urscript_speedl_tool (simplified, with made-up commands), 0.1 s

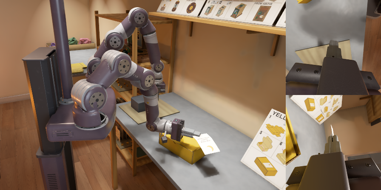R 263 590 890, 89 -1 -45, -1 -100 1, 0. L 86 574 1202, 1 100 0, -99 1 -11, 0. Base. Camera 756, 1 40 92, 100 -2 0

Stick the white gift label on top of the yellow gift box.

right: speedl(in_tool([0.028, -0.005, -0.054, -0.02, 0.98, -0.04]), a=5)
right: rq_move(255)
left: speedl(in_tool([0.000, 0.000, 0.000, 0.00, 0.00, 0.00]), a=5)
left: rq_move(254)
set_base([0.000, 0.000, 0.00])
